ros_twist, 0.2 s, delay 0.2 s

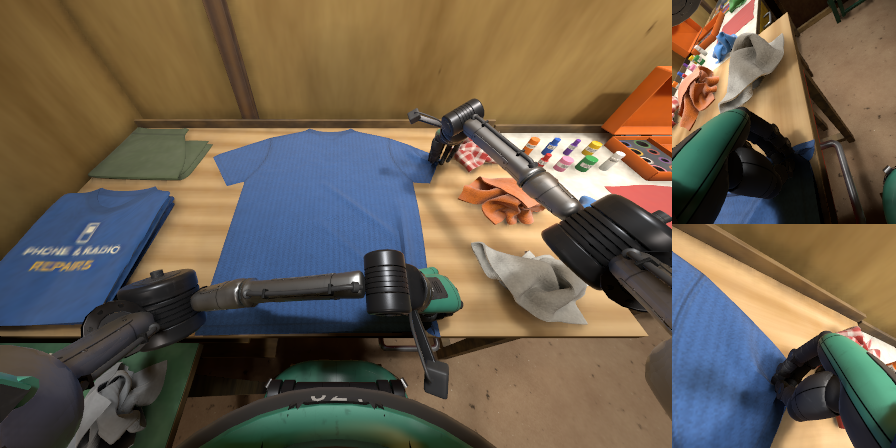R 712 -302 836, 1 -1 -100, 92 -40 1, 0, tips 16 50 119, 23 56 125, 5 55 124, -12 51 122, -27 53 110. L 251 -167 836, 1 -2 -100, -26 97 -2, 0, tips 17 -46 121, 22 -60 126, 4 -59 125, -13 -54 122, -27 -55 109. Base. Head 0 46. Camera 135 0 1281, 60 0 -80, 0 -100 0

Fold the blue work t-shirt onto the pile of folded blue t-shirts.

right_twist: {linear: {x: -0.001, y: 0.038, z: 0.057}, angular: {x: 0.00, y: 0.00, z: 0.13}}
right_gripper: {position: 0.000}
right_thumb: {thumb_x: 0.000, thumb_y: 0.000, thumb_z: 0.000}
right_index: {index_x: 0.000, index_y: 0.000, index_z: 0.000}
right_middle: {middle_x: 0.000, middle_y: 0.000, middle_z: 0.000}
right_ring: {ring_x: 0.000, ring_y: 0.000, ring_z: 0.000}
right_little: {little_x: 0.000, little_y: 0.000, little_z: 0.000}
left_twist: {linear: {x: 0.001, y: 0.019, z: 0.026}, angular: {x: 0.00, y: 0.00, z: 0.00}}
left_gripper: {position: 0.000}
left_thumb: {thumb_x: 0.000, thumb_y: 0.000, thumb_z: 0.000}
left_index: {index_x: 0.000, index_y: 0.000, index_z: 0.000}
left_middle: {middle_x: 0.000, middle_y: 0.000, middle_z: 0.000}
left_ring: {ring_x: 0.000, ring_y: 0.000, ring_z: 0.000}
left_little: {little_x: 0.000, little_y: 0.000, little_z: 0.000}
cmd_vel: {linear: {x: 0.000, y: 0.000}, angular: {z: 0.00}}
head: {pan: 0.00, tilt: 0.00}
